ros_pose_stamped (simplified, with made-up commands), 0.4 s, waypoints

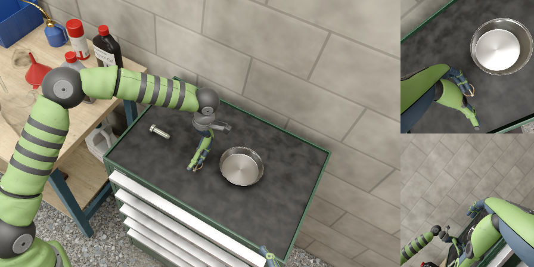R 578 -1 256, -15 98 -11, 99 16 6, 118, tips 15 -28 141, 23 110 144, 6 110 144. L 591 379 52, -45 -48 -75, -52 -55 66, 70, tips 15 4 144, 22 -81 144, 6 -81 143. Camera 400 -144 1031, 20 53 -82, 96 -26 7
right_pose: {position: {x: 0.5781, y: -0.0007, z: 0.2558}, orientation: {x: -0.468, y: -0.578, z: -0.450, w: 0.494}}
right_gripper: {position: 0.1181}
right_thumb: {thumb_x: 0.0151, thumb_y: -0.0277, thumb_z: 0.1408}
right_index: {index_x: 0.0232, index_y: 0.1102, index_z: 0.1438}
right_middle: {middle_x: 0.0062, middle_y: 0.1104, middle_z: 0.1438}
left_pose: {position: {x: 0.5910, y: 0.3788, z: 0.0522}, orientation: {x: 0.870, y: -0.345, z: -0.130, w: 0.326}}
left_gripper: {position: 0.0698}
left_thumb: {thumb_x: 0.0151, thumb_y: 0.0037, thumb_z: 0.1442}
left_index: {index_x: 0.0223, index_y: -0.0815, index_z: 0.1436}
left_middle: {middle_x: 0.0059, middle_y: -0.0807, middle_z: 0.1426}

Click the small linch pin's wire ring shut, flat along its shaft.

right_pose: {position: {x: 0.5787, y: -0.0007, z: 0.2558}, orientation: {x: -0.467, y: -0.578, z: -0.451, w: 0.494}}
left_pose: {position: {x: 0.5897, y: 0.3770, z: 0.0607}, orientation: {x: 0.867, y: -0.345, z: -0.134, w: 0.334}}
left_gripper: {position: 0.0800}
left_thumb: {thumb_x: 0.0149, thumb_y: 0.0041, thumb_z: 0.1437}
left_index: {index_x: 0.0245, index_y: -0.0914, index_z: 0.1439}
left_middle: {middle_x: 0.0060, middle_y: -0.0927, middle_z: 0.1452}
